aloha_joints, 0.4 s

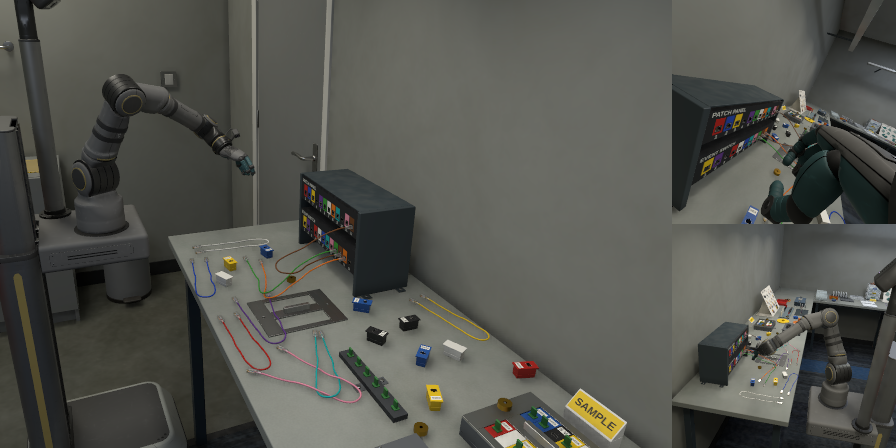R joints 61 25 81 118 92 -80 -33, 494 -74 238, 45 -21 -87, 7 -96 27, 13, tips 14 22 90, 14 57 92, 5 37 63. Torso joints 586. Base. Camera -12 -1594 706, 44 82 -36, 89 -45 5
[1.059, 0.444, 1.421, 2.060, 1.614, -1.399, -0.568, 0.16, 0.014, 0.022, 0.090, 0.014, 0.057, 0.092, 0.005, 0.037, 0.063, 0.586, 0.000, 0.000, 0.000]

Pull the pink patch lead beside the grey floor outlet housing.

[1.374, 0.572, 1.769, 2.069, 1.652, -1.417, -0.557, 0.16, 0.014, 0.022, 0.090, 0.014, 0.058, 0.092, 0.005, 0.037, 0.063, 0.586, 0.000, 0.000, 0.000]
